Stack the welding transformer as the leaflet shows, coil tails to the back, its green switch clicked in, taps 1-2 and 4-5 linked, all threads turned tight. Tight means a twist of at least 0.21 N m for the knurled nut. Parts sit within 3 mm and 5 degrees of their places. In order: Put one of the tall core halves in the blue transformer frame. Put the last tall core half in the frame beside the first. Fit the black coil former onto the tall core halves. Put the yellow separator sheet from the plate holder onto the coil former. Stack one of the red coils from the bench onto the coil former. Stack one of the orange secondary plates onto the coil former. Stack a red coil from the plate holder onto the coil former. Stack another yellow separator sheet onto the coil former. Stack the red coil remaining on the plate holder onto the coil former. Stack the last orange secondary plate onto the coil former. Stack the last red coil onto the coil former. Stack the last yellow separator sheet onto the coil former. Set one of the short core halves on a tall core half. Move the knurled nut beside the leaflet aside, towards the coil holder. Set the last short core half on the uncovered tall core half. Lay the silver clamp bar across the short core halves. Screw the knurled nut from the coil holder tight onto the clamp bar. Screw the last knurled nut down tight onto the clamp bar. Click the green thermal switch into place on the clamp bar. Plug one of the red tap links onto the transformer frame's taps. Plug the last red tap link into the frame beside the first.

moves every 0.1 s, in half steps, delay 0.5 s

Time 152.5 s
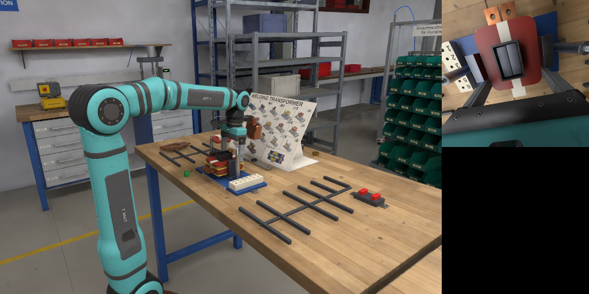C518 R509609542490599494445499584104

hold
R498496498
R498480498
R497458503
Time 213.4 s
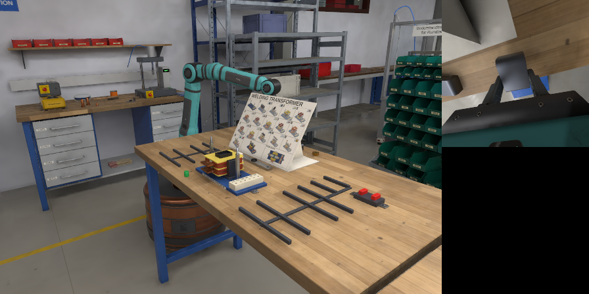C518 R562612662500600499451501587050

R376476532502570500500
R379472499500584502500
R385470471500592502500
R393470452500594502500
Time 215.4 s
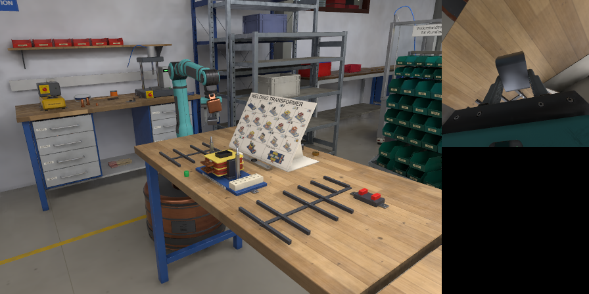C518 R485596651500600500600500495050

R517464357500594500500
R519464358500594500500
R520464360500594500500
R520464360500596500500
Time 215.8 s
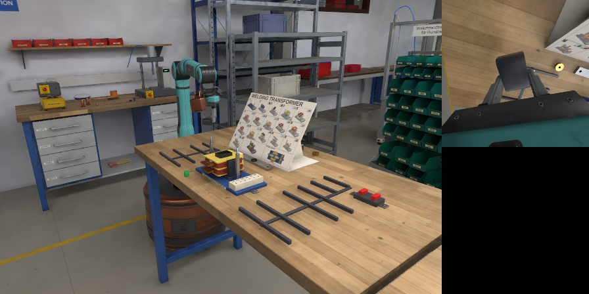C518 R483590630500600500581500442050

R520466360500594500500
R518468361500594500500
R520474360498594500500
R520480360498596500500
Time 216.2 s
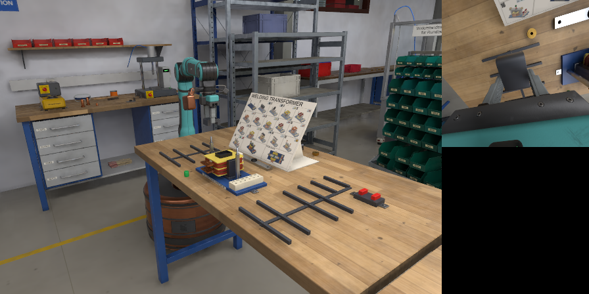C518 R486585605500600500538500407050

R520492360498596498500
R517506359500596498500
R515534376500584498500
R512570407500564498500
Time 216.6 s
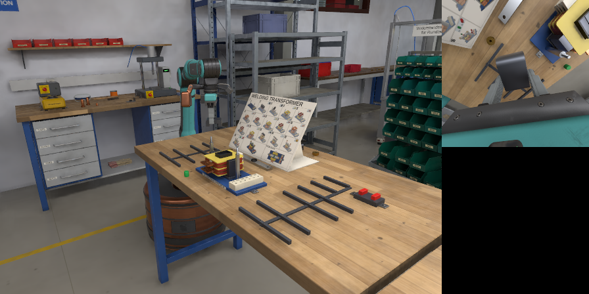C518 R490580581499600500482500402050

R508584445500540500500
R505572478
R503546495498506500500
R501522504
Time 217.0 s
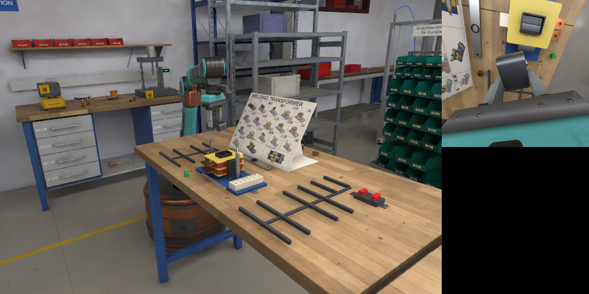C518 R493580556500600500432500427050

R499504504
hold
hold
R502498502
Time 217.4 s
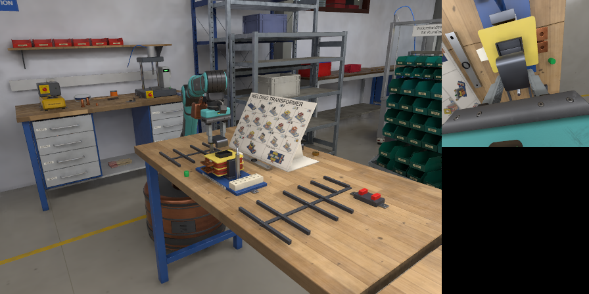C518 R495593546499600501417500445050

R504500499500500498500
R504504499
R502506500
R501506504
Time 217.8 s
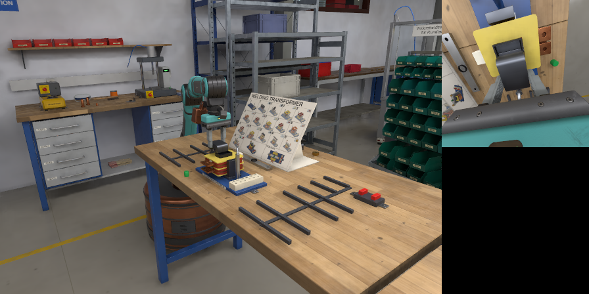C518 R495596546499600500417500445050

R499506504
R499506504
R499506504
hold
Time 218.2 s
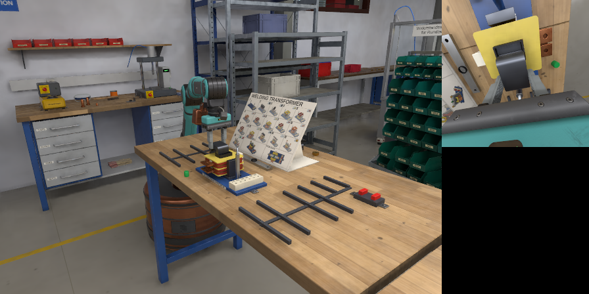C518 R495597545500600500417500445050

hold
hold
hold
R499504504502500502510
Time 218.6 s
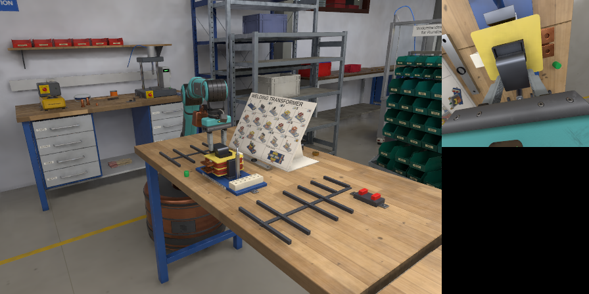C518 R495599546500600499417500445050

hold
hold
R500498502500500500500
R500488502
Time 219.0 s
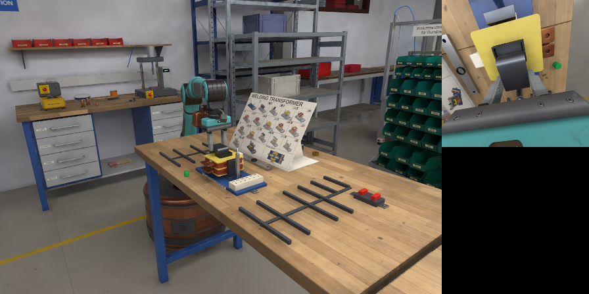C518 R495599546501600499417500445050

R500476502
R501456504
R501436504
R499430504
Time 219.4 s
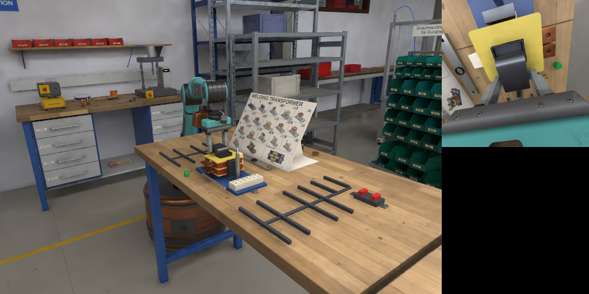C518 R495600546500600500417500445060

R498438502
R498456502
hold
hold
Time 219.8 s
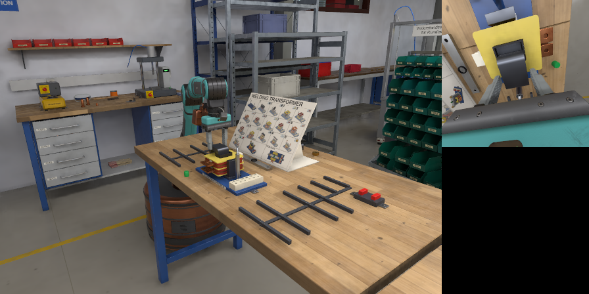C518 R495595546500600500417500445060

hold
hold
hold
hold
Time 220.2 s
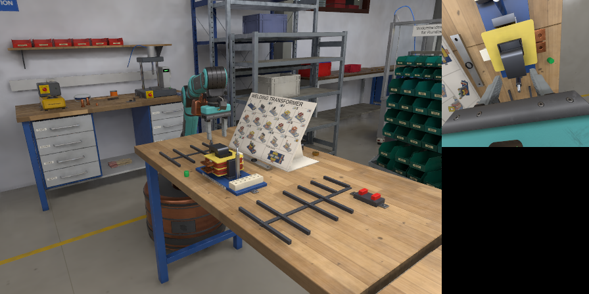C518 R495586546500600500417500445060

R501496504
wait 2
R501496504 B501503500
B502512500
B504526500
B507539500
B509550500
B510557501
B511561501
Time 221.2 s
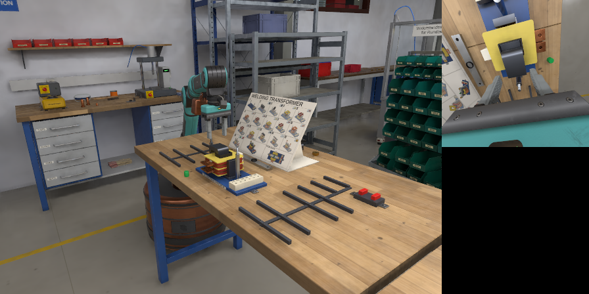C518 R496586546500600500417500445060

B511563501
B511561500
B510555500
B508546501
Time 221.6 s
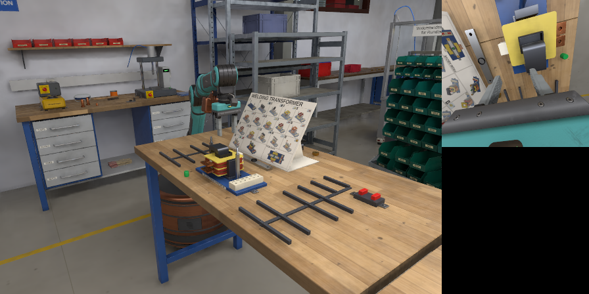C518 R510586557500600500417500445060

B506535501
B504523500
hold
hold
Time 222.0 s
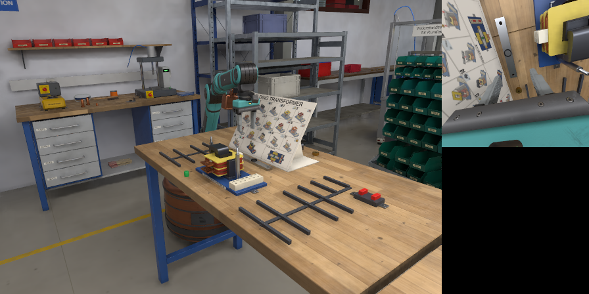C518 R531586574500600500417500444060

hold
hold
hold
hold
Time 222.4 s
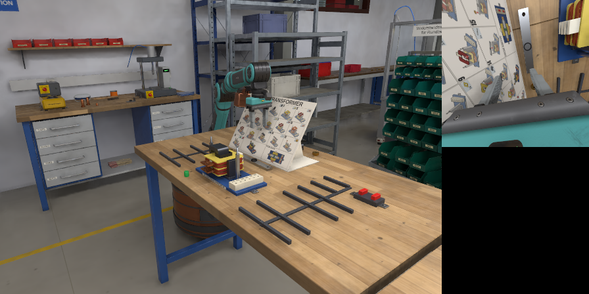C518 R542586582500600500417500444060

hold
R488496521500492500485
R473496543500484500500
R448494577500468500500
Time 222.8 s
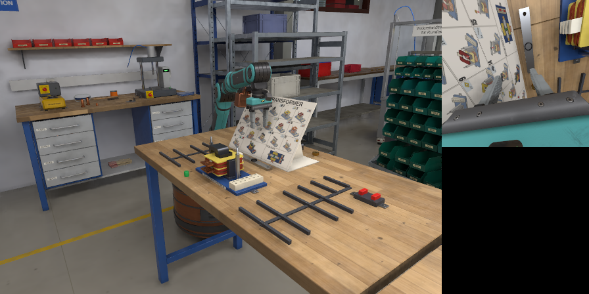C518 R542586582500600500417500444060

R428494606498456500500
R412496626500448500500
R404496638500444500500
R403496641500442500500
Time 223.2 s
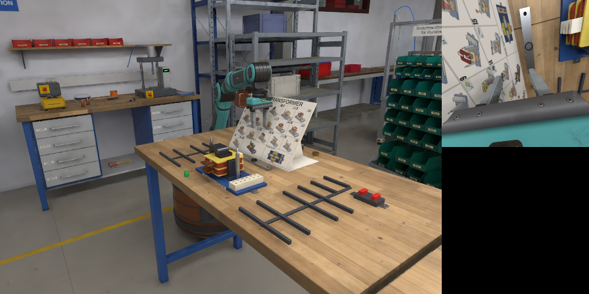C518 R541587583500600500418500443045

R403498643500440500500
R401496643500440502500
R401498643500440502500
R401496641498442502500
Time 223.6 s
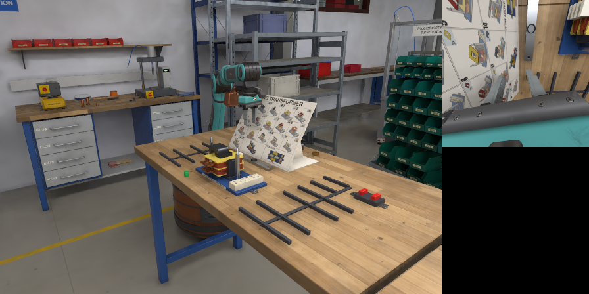C518 R528586600500600500435500424045

R403498643500440502500
R410498645498434502500
R423502649498426500500
R453504648496412501500
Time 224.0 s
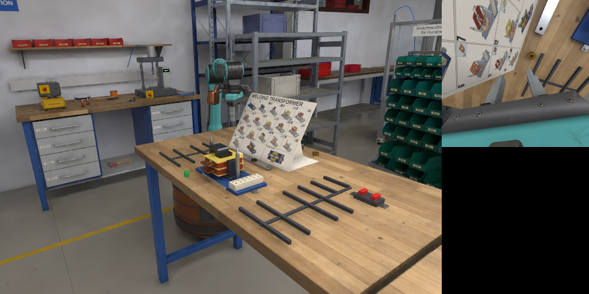C518 R512586624501600500466500406045

R489508644496398499500
R532514626492390500500
R563518609490386500500
R589520595488386501500
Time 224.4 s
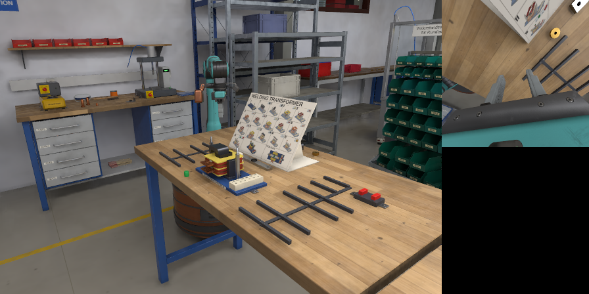C518 R495587647500600500502499400045

R603520585488386501500
R611520582486388501500
R614520577484388502500
R619522572484388504500
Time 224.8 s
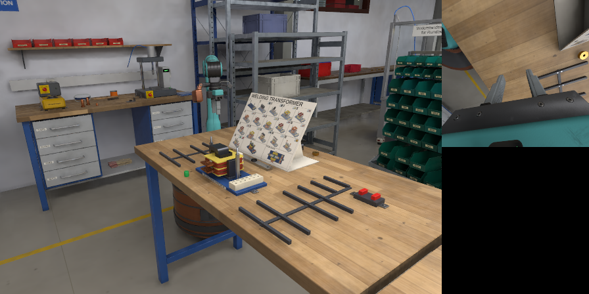C518 R494589671502600497558496419045

R624522558482388504500
R633524519482398504500
R638524477482414502500
R633522425486442501500
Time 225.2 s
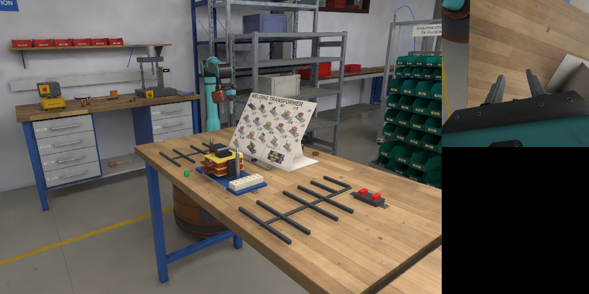C518 R511593685505600491596493473045

R621518389487466499500
R607516365491486496500
R597514357492496494500
R592514354492500494500
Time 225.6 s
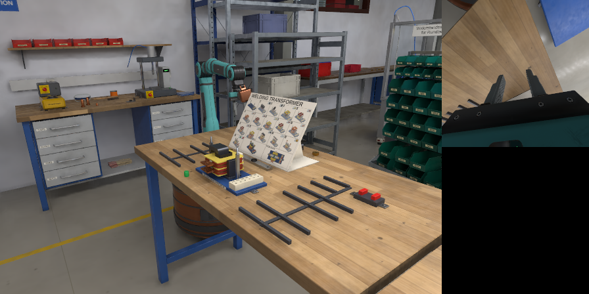C518 R532597693508599485593497536045

R591512350492500494500
R591512350492500494500
R589512351492502494500
R586514356
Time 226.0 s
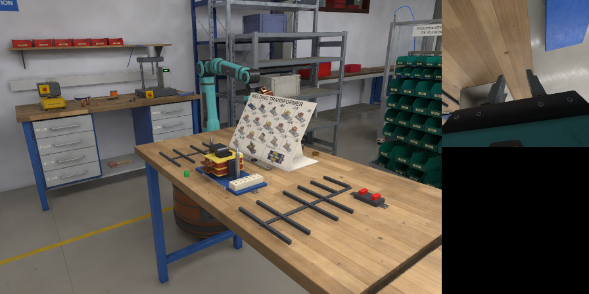C518 R553600675512597481584501555045

R583512360495502495500
R579512369
R573512379495500497500
R568510384
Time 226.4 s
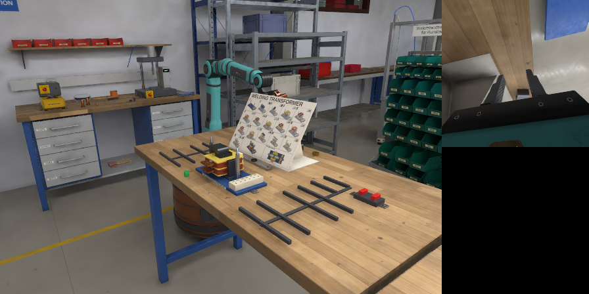C518 R568603650515596478583500556045

R565510389
R565510389
R566512391
R566512391
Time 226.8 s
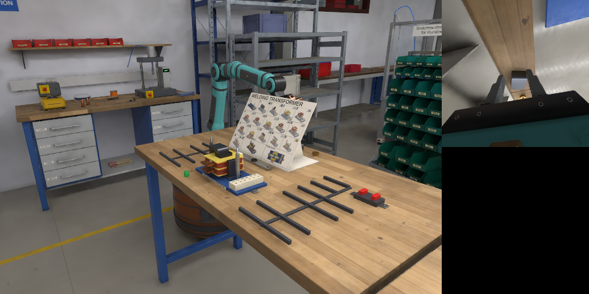C518 R582605627516596476583500555045

R563514396
R549520417
R534526443
R518518471
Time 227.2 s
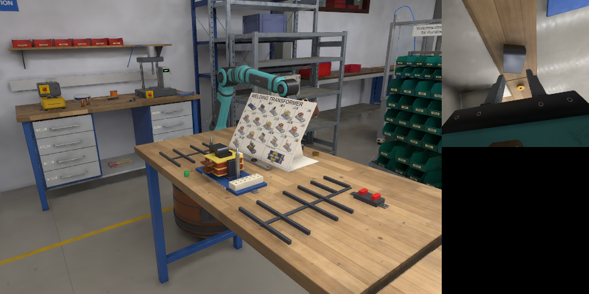C518 R594607608517595475583500555045

hold
hold
hold
hold
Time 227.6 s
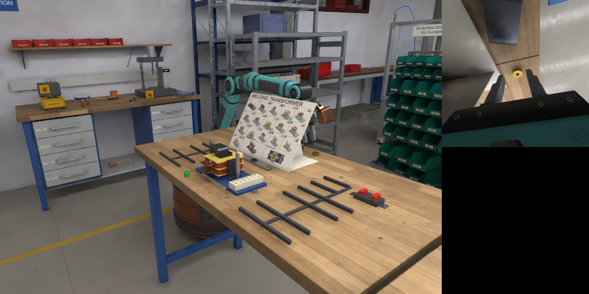C518 R604611591517595475583500555045

R505512497
R509526494
R512542489
R510546490
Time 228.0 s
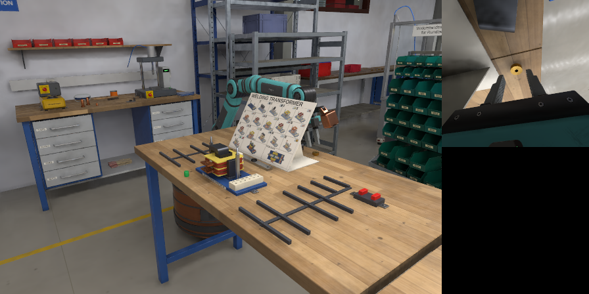C518 R605613589517595474583500555045

R506538492
R505526495
hold
hold
hold
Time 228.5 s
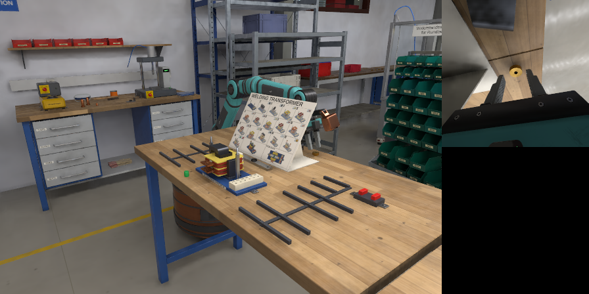C518 R607618587517595474583500555045

R500498502500500500460
R500498502500500500460
R500498502500500500460
R498496502500500500490
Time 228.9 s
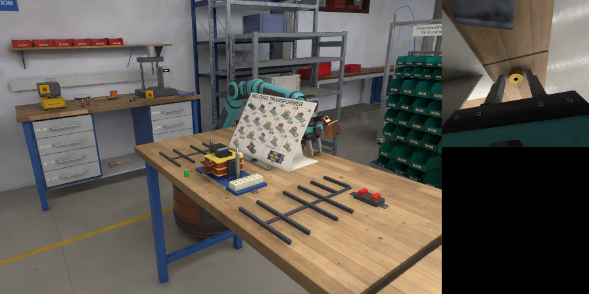C518 R608623586517595474583500555045

R499488504500500500490
R499470504500500500490
R501452504
R500444502
